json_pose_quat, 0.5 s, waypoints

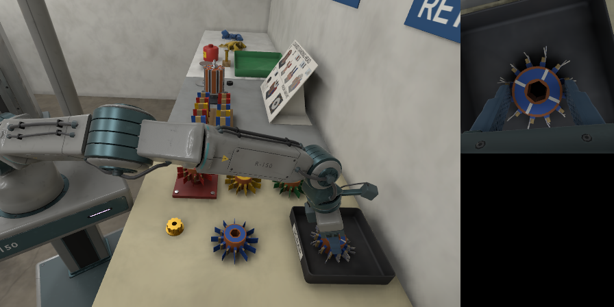R 565 592 43, 26 31 -92, 76 -65 0, 61. Base. Camera 717 172 551, -66 45 -60, 54 84 4
{"arm": {"position": [0.565, 0.592, 0.043], "rotation": [0.087, -0.890, -0.406, -0.186], "gripper": 0.061}, "base": [0.000, 0.000, 0.000]}

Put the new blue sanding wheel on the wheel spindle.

{"arm": {"position": [0.565, 0.592, 0.057], "rotation": [0.087, -0.890, -0.407, -0.186], "gripper": 0.080}, "base": [0.000, 0.000, -0.001]}
